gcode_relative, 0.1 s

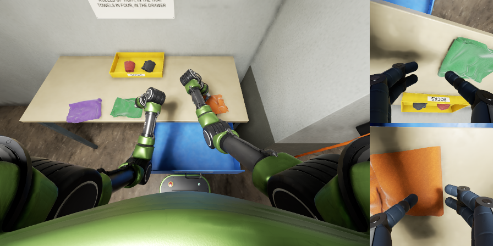R 646 -108 894, 1 -8 -100, -12 99 -8, 43, tips 0 -31 145, 12 30 147, -12 30 147. L 579 244 932, 41 15 -90, -19 98 8, 43, tips 0 31 145, 12 -30 146, -12 -29 147. Base. Head 0 63. Camera 97 1 1644, 45 0 -89, 0 -100 0

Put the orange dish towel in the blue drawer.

T1 G91 G1 X0.6 Y-0.3 Z-4.7 A0.0 B0.0 C0.0 S43.2
T2 G91 G1 X0.0 Y0.0 Z0.0 A0.0 B0.0 C0.0 S43.5
